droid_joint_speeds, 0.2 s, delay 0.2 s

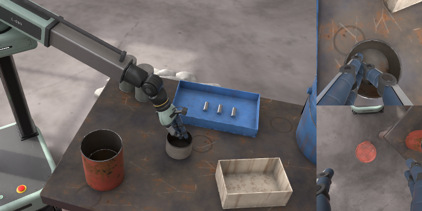R joints -16 108 235 0 -108 -74, 650 1 1154, 0 0 -100, 0 100 0, 126, tips 0 -75 146, 12 74 147, -12 74 147. L joints 38 73 267 0 -45 90, 661 649 788, 38 29 -88, 61 -79 0, 0, tips 0 -16 142, 12 -20 158, -12 -18 157. Torso joints 690. Camera 1403 112 1813, -62 37 -69, 49 87 3

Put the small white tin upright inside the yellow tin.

[0.00, 0.00, 0.000, 0.00, 0.00, 0.00, 0.00, 0.000, 0.000, 0.000, 0.000, 0.000, 0.000, 0.000, 0.000, 0.000, 0.00, 0.00, 0.000, 0.00, 0.00, 0.00, 1.00, 0.000, -0.006, -0.005, 0.000, 0.000, 0.000, 0.000, 0.000, 0.000, 0.000]
